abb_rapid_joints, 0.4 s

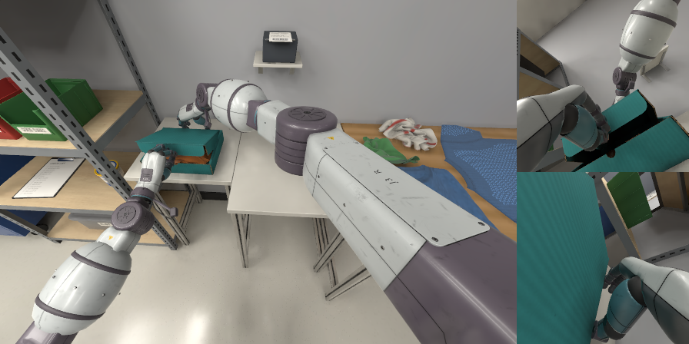R joints 106 -10 -91 30 100 -35 -60, 971 288 60, 45 1 -89, 12 99 7, 76, tips 22 10 153, 30 107 155, 6 106 155. L joints 21 36 -7 116 -60 -18 92, 727 318 102, 90 -4 -43, -43 2 -90, 0, tips 20 -49 153, 30 -63 154, 6 -63 154. Torso joints 432. Base. Head 0 48. Camera 216 0 584, 67 0 -74, 0 -100 0
T_ROB_R: MoveAbsJ [105.8,-10.2,-90.8,30.5,100.1,-34.9,-60.2], vmax, fine, tool0;
T_ROB_R: g_MoveTo 75.8;
T_ROB_R: Set_thumb [21.6,10.0,153.2];
T_ROB_R: Set_index [29.8,106.6,154.8];
T_ROB_R: Set_middle [5.8,105.9,154.5];
T_ROB_L: MoveAbsJ [20.7,35.9,-7.2,116.2,-60.4,-17.7,91.5], vmax, fine, tool0;
T_ROB_L: g_MoveTo 0.0;
T_ROB_L: Set_thumb [19.8,-48.9,152.6];
T_ROB_L: Set_index [30.0,-62.8,154.2];
T_ROB_L: Set_middle [5.6,-63.1,153.9];
Set_torso [432.2];
Set_base [0.0,0.0,0.0];
Set_head [0.0,48.1];

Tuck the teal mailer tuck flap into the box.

T_ROB_R: MoveAbsJ [105.6,-10.3,-90.9,30.4,100.0,-34.8,-60.2], vmax, fine, tool0;
T_ROB_R: g_MoveTo 75.6;
T_ROB_R: Set_thumb [23.6,10.4,153.3];
T_ROB_R: Set_index [30.8,106.7,154.9];
T_ROB_R: Set_middle [5.8,106.0,154.5];
T_ROB_L: MoveAbsJ [24.1,46.7,-15.0,118.5,-43.7,-28.0,84.0], vmax, fine, tool0;
T_ROB_L: Set_thumb [21.1,-50.5,152.3];
T_ROB_L: Set_index [30.0,-63.1,153.7];
T_ROB_L: Set_middle [5.6,-62.9,154.2];
Set_base [0.0,-0.1,0.0];
